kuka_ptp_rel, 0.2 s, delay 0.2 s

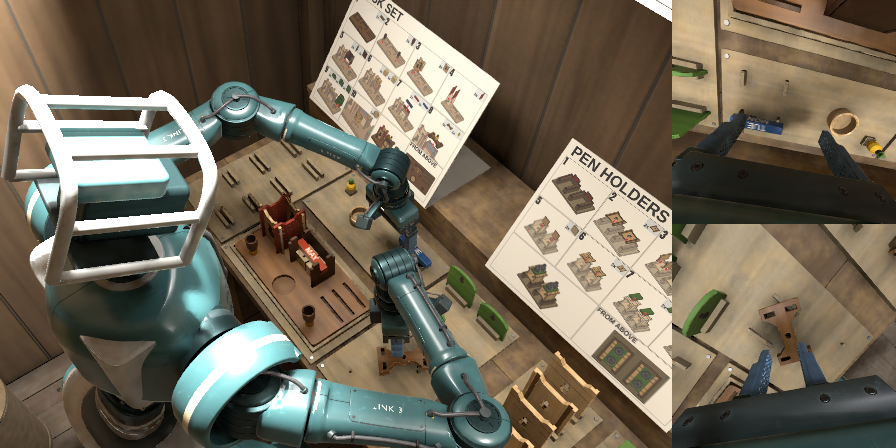R joints 78 51 -91 121 76 -94 -66, 370 -218 58, -2 -16 -99, -69 -71 13, 36. L joints 93 0 -107 64 -85 73 -122, 536 -39 74, 10 -1 -99, 10 99 0, 101. Torso joints 371. Base. Camera -95 -573 1191, 40 45 -80, 74 -67 -1

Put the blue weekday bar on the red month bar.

R: PTP_REL {A1 -0.20, A2 0.34, A3 -0.23, A4 0.20, A5 -0.53, A6 0.21, A7 -0.13}
L: PTP_REL {A1 -2.04, A2 -4.13, A3 0.00, A4 -7.34, A5 0.09, A6 -0.02, A7 -2.96}
